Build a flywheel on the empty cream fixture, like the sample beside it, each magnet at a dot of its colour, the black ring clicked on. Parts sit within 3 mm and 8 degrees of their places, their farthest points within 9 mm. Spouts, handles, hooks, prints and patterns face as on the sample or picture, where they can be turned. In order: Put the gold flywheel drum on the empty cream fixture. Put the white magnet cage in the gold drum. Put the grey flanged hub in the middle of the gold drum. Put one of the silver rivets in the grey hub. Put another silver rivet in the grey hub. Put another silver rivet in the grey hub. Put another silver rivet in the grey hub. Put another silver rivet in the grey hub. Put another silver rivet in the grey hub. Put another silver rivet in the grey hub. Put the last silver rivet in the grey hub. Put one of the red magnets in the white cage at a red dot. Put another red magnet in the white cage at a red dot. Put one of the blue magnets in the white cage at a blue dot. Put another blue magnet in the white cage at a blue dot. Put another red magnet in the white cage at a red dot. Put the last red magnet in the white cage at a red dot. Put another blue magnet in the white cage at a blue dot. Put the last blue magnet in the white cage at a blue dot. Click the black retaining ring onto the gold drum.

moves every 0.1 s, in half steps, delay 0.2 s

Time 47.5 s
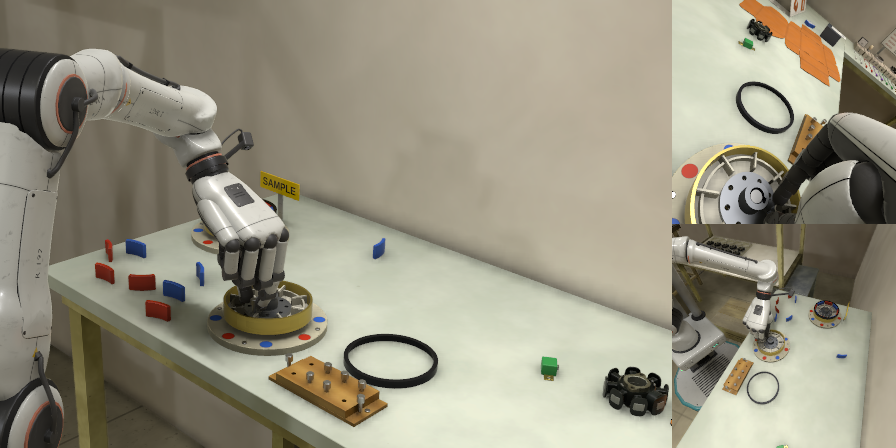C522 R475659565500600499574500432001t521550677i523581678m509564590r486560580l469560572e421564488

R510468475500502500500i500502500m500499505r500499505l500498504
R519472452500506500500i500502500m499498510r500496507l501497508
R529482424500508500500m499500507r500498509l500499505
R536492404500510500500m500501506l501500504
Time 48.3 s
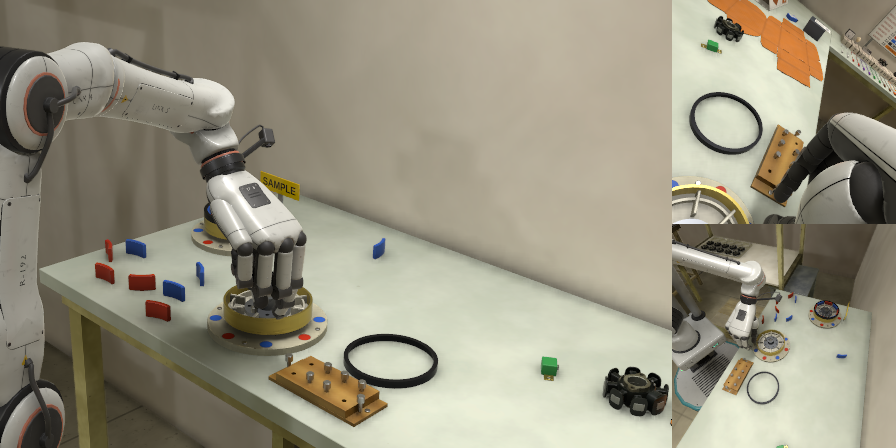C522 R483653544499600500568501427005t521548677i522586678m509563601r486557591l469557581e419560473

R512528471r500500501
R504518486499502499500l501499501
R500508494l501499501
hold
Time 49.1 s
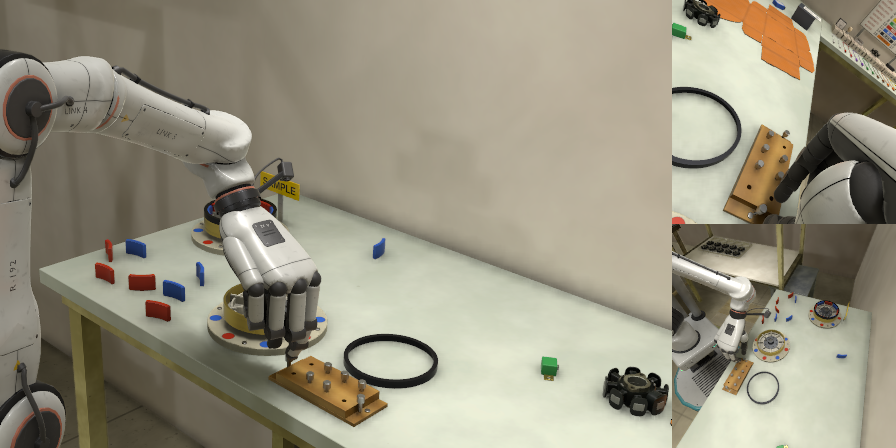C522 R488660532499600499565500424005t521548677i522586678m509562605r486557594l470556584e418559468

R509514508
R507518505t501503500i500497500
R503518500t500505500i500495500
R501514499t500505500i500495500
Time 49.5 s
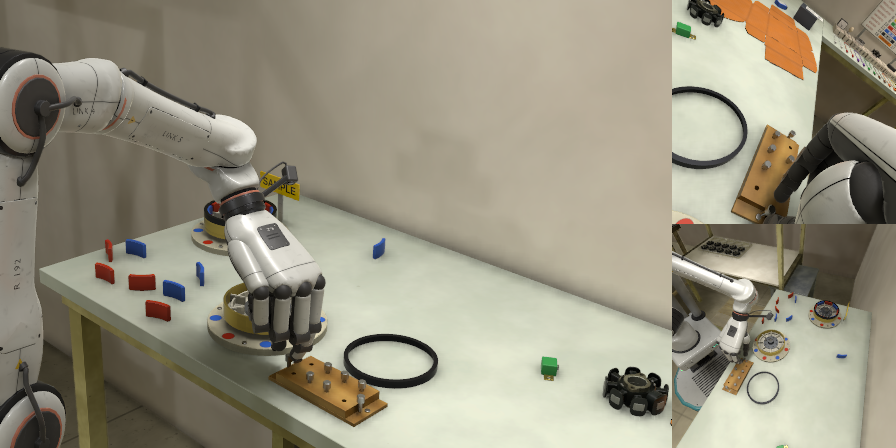C522 R490663533499600499565500424005t521548677i522586678m509562605r486557594l470556584e420560470

R500508497t500504500i500495500
Rt500501500i500498500
Rt501505498i501495498m500500499r500500498l500500499
Rt501510496i501491496m500500495r500500496l500500496
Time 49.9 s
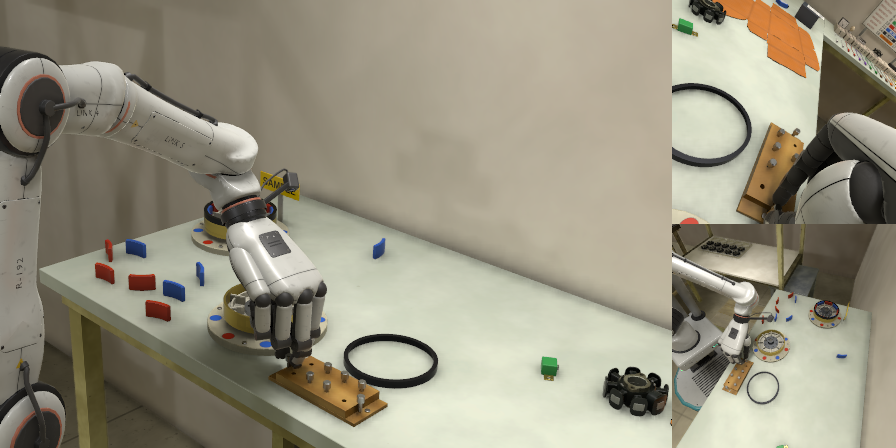C522 R490665533500600499565500424000t521552677i523581679m509562605r486557594l470556584e420560472

Rt501512496i502488496r500500496l501501496
Rm500500495r500500496l501501496
R499498499m500500496r500500496l501501496
R499484499t502511497m500500496r500500496
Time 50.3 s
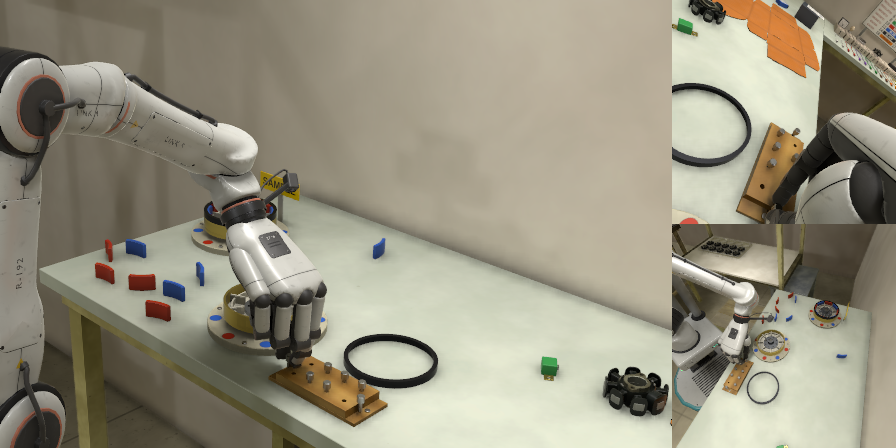C522 R490665533500600499565500424000t521553676i523580678m509562600r486557590l470556581e420560472

R499466501i502489496m500500496r500501496l500501497
R499448514500498500500m500500496r500501496l500501497
R497440532m500500496r499501496l500501497
R492444563500496500500m500500496r499501496l500501497
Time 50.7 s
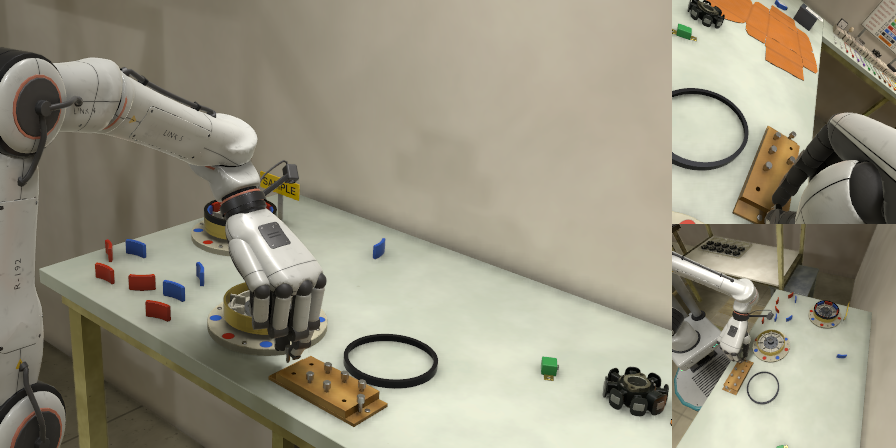C522 R490661534499600499565500424000t521553676i523580678m509563595r486557585l470557576e420560471

R489454587500492500500m500501496
R488468601500490500500r500502498l500501498
R486482605500492500500
R486498608501492501500
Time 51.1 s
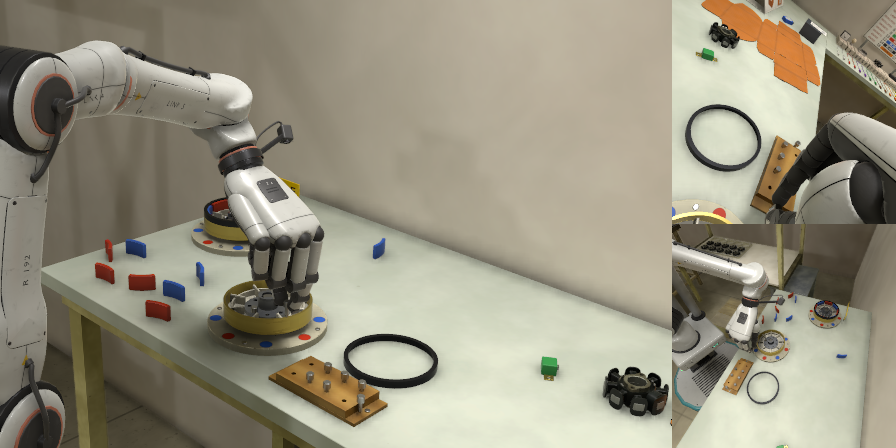C522 R489649549500600499568499427000t521553676i523579678m509563590r486558581l469559573e421561476

R488510601503490500500r499502499
R491530572
R493542543503496500500
R497536521
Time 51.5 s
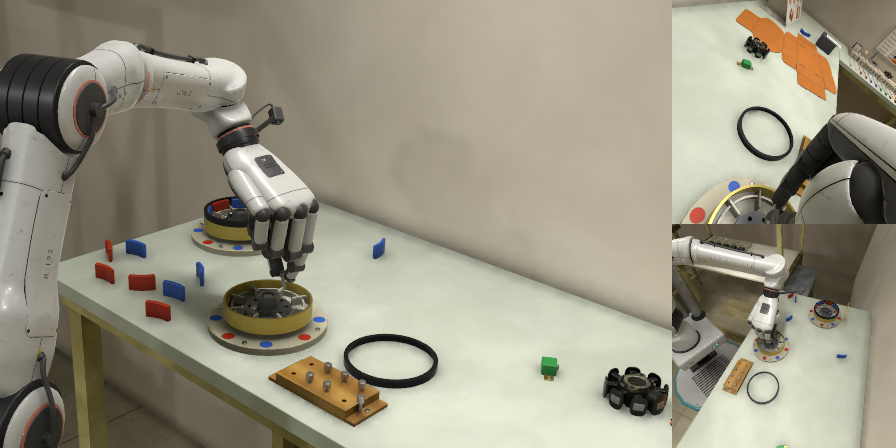C522 R486650571500600498572499431000t521553676i523579678m509564590r486560579l469559572e425566493

R498520507
R499508499
hold
hold
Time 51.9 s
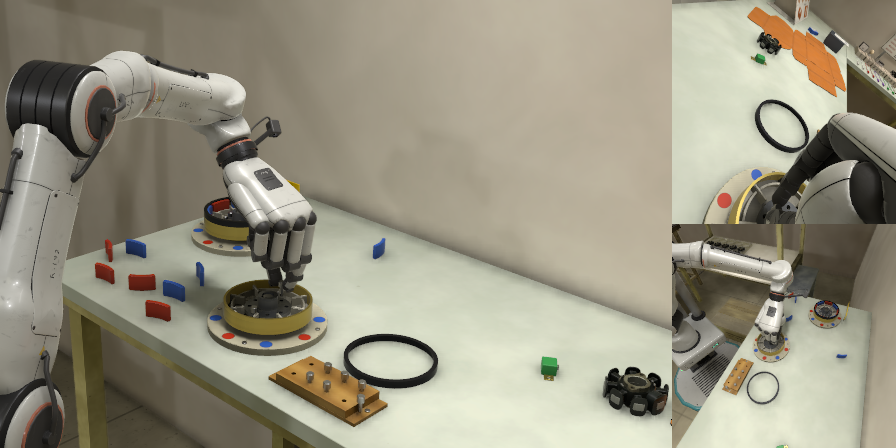C522 R486657575500600499573499432000t521553676i523579678m509564590r485561579l469559572e426569499

hold
R500502497
R500504497
R500506497
R499504499
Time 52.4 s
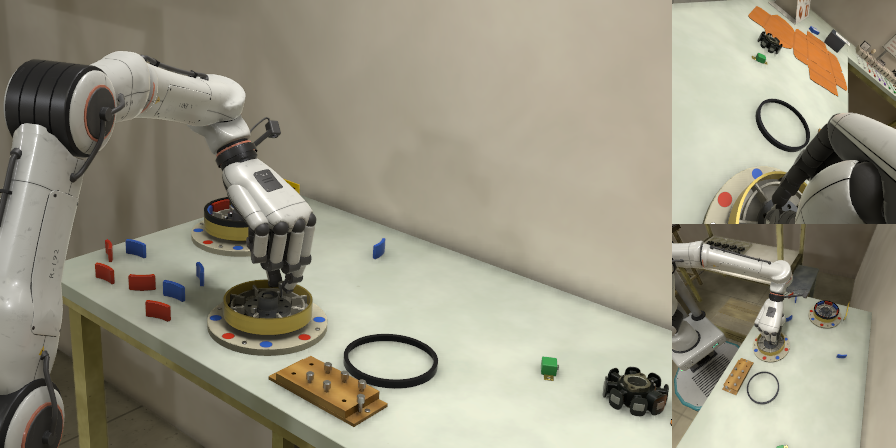C522 R485657575500600499573500432000t521553676i523579678m509564590r485561579l469559572e426569498

R499504499
R500504497t503511496
R500504497
hold
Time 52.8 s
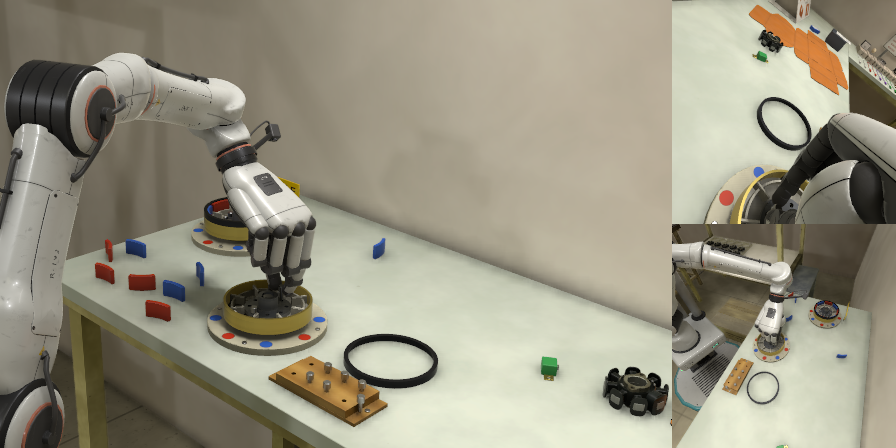C522 R485659575500600499573500432000t521553676i523579678m509564590r485561579l469559572e426569499

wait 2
Rt501506498i501495498
R500498497500498500500t500500501i500500501
Rt500499500i500501500
Rt500498500i500501500
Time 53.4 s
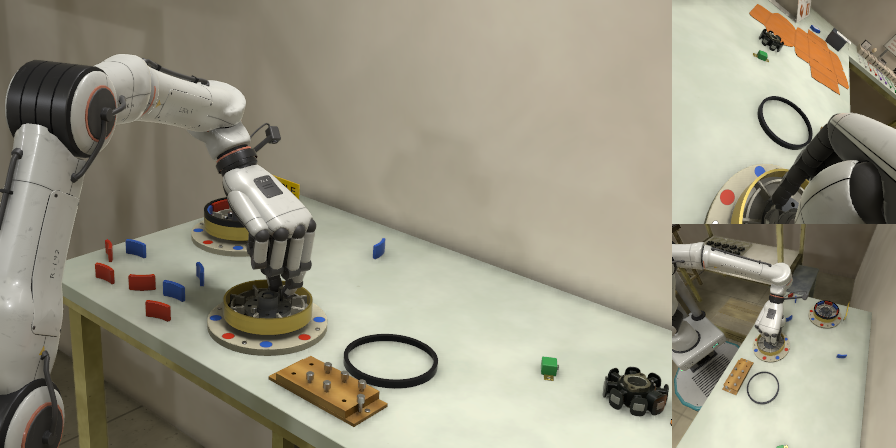C522 R485659575500600499573500432000t522552676i523581678m509564590r485561579l469559572e426569499

R499498499t500498499i499502499
R499496499t500498500
R499484499i500502500
R500472494i500503500m500500503r500499502l500499502
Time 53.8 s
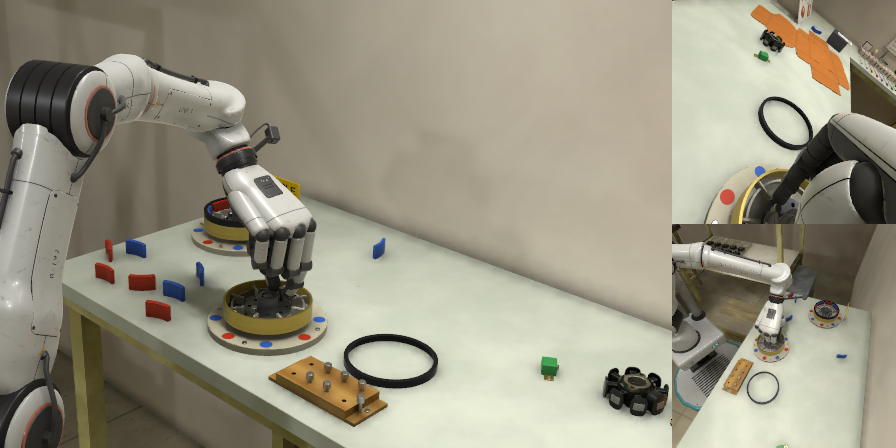C522 R485659575500600499574500432002t521550676i523582678m509564590r485561579l469559572e426569499

R508462479500496500500t500499500m500498510r500497509l501497508
R517462459500490500500i499502500m500499507r501498506l500498506
R527470434501482501500t500499500m500497507r501499504l501498508
R535478413500476500500m499498505r500498505l501499506
